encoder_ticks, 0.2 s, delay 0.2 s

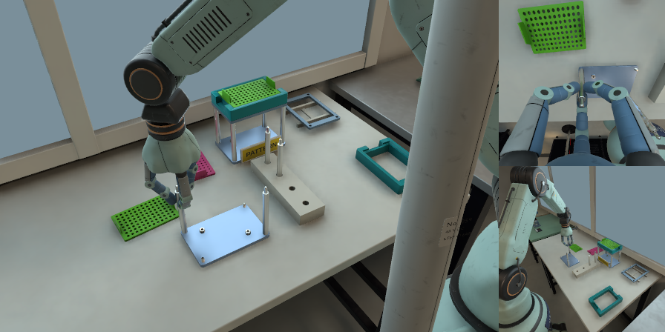R joints -55 30 97 -9 49 167, 287 426 99, 0 0 -100, -27 -96 0, 7, tips 0 -12 146, 10 5 146, -9 6 146. Torso joints 272. Base. Camera -291 432 634, 75 -18 -64, -25 -97 -2
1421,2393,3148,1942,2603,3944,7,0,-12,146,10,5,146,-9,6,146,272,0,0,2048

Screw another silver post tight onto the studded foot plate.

1420,2392,3149,1942,2601,3669,17,0,-17,146,15,8,146,-14,8,146,272,0,0,2048
